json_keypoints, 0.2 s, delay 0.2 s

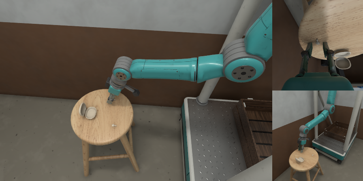R 818 -80 468, 32 -5 -95, 16 99 0, 34. Camera 657 425 1215, 5 -60 -80, -100 -9 0
{"arm": {"points": [780.5, -74.1, 581.5, 814.2, -106.7, 467.9, 822.6, -53.5, 467.8]}}

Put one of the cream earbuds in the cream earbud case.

{"arm": {"points": [780.1, -74.1, 579.5, 815.9, -94.4, 465.8, 820.4, -65.8, 465.8]}}
